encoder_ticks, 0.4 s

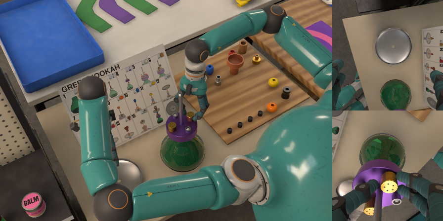R joints 133 35 -76 95 -68 80 63, 415 107 213, -10 21 -97, -90 -43 0, 27, tips 0 -23 146, 12 21 147, -12 22 147. L joints 131 103 -81 103 -70 103 10, 453 404 274, 1 0 -100, 93 -36 1, 126, tips 0 75 145, 12 -74 147, -12 -74 147. Torso joints 348. Base. Camera -228 661 1231, 53 -37 -76, -63 -78 -5
3557,2451,1186,3127,1274,2957,2765,27,0,-23,146,12,21,147,-12,22,147,3543,3221,1123,3221,1246,3222,2159,126,0,75,145,12,-74,147,-12,-74,147,348,0,0,2048

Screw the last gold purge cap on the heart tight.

3530,2390,1225,3029,1294,3064,2365,27,0,-22,146,12,21,147,-12,22,147,3543,3221,1123,3221,1247,3222,2160,126,0,75,145,12,-74,147,-12,-74,147,348,0,0,2048
